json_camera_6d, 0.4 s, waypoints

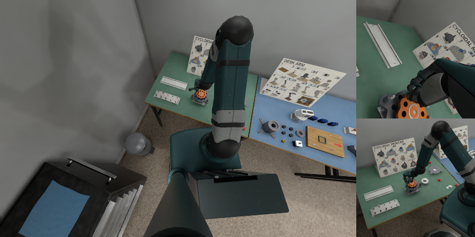R 146 -228 939, 1 40 92, -2 -92 40, 1, tips 14 38 124, 23 53 125, 6 54 125. Base. Camera 926, 0 -36 -93
{"arm": {"position": [0.146, -0.228, 0.939], "rotation": [-1.000, 0.025, 0.001, -0.022, -0.918, 0.396], "gripper": 0.001, "thumb": [0.014, 0.038, 0.124], "index": [0.023, 0.053, 0.125], "middle": [0.006, 0.054, 0.125]}, "base": [0.000, 0.000, 0.000]}

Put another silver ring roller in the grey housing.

{"arm": {"position": [0.146, -0.225, 0.948], "rotation": [-1.000, 0.024, 0.001, -0.022, -0.919, 0.394], "gripper": 0.000, "thumb": [0.014, 0.044, 0.122], "index": [0.023, 0.049, 0.124], "middle": [0.006, 0.052, 0.124]}, "base": [0.000, 0.000, 0.000]}
